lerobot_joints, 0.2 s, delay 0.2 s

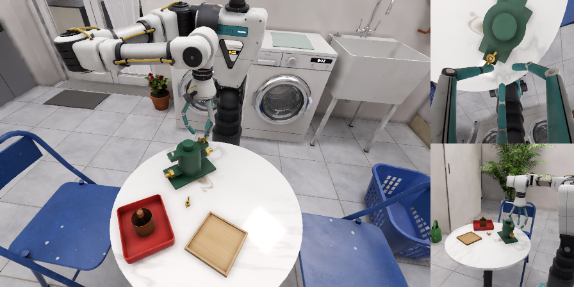R joints 92 31 -82 127 -91 97 47, 343 -31 133, 0 0 -100, -67 -74 0, 44, tips 0 -26 199, 25 15 200, -26 14 200. Torso joints 248. Camera 911 157 594, -73 -18 -65, -27 96 4
{"j1.pos": 91.8, "j2.pos": 31.4, "j3.pos": -82.2, "j4.pos": 126.7, "j5.pos": -91.4, "j6.pos": 97.0, "j7.pos": 46.9, "grip.pos": 25, "thumb_x.pos": 0.0, "thumb_y.pos": -26.2, "thumb_z.pos": 198.6, "index_x.pos": 25.5, "index_y.pos": 14.7, "index_z.pos": 199.6, "middle_x.pos": -25.9, "middle_y.pos": 14.3, "middle_z.pos": 199.6, "t1.pos": 247.8}

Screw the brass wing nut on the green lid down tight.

{"j1.pos": 91.7, "j2.pos": 31.6, "j3.pos": -82.0, "j4.pos": 121.1, "j5.pos": -92.1, "j6.pos": 96.8, "j7.pos": 40.2, "grip.pos": 27, "thumb_x.pos": 0.0, "thumb_y.pos": -29.7, "thumb_z.pos": 199.7, "index_x.pos": 25.7, "index_y.pos": 15.0, "index_z.pos": 199.5, "middle_x.pos": -25.4, "middle_y.pos": 15.0, "middle_z.pos": 199.5, "t1.pos": 247.7}
